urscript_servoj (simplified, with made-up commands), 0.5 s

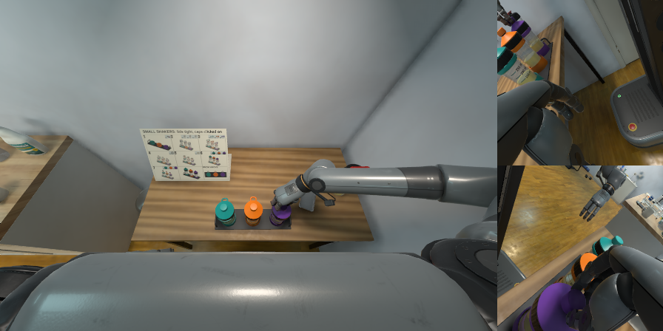R joints 47 73 -88 126 90 -34 -56, 334 -137 1001, 0 -1 -100, -25 97 -1, 18, tips 15 27 123, 25 65 125, 6 58 124, -14 43 56. L joints -22 81 -62 96 -7 24 14, 132 362 865, -1 0 -100, -25 97 1, 80, tips 17 2 124, 28 -95 125, 6 -95 125, -17 -96 121. Torso joints 909. Base. Head 0 58. Camera 119 0 1650, 53 0 -85, 0 -100 0
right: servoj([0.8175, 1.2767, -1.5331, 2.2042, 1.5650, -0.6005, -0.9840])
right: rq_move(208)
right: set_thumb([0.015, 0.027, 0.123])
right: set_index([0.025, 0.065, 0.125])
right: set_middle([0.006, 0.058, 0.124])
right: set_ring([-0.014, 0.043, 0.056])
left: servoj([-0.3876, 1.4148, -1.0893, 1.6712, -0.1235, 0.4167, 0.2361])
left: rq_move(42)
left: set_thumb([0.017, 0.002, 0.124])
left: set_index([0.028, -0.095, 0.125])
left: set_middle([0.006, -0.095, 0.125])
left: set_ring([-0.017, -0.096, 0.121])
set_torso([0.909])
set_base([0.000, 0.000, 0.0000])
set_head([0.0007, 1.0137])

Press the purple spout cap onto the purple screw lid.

right: servoj([0.8164, 1.2763, -1.5349, 2.2029, 1.5607, -0.6005, -0.9828])
right: rq_move(202)
right: set_thumb([0.015, 0.026, 0.123])
right: set_index([0.025, 0.067, 0.125])
right: set_middle([0.006, 0.060, 0.124])
right: set_ring([-0.013, 0.042, 0.056])
left: rq_move(41)
left: set_thumb([0.016, 0.002, 0.124])
set_base([0.000, 0.000, 0.0003])
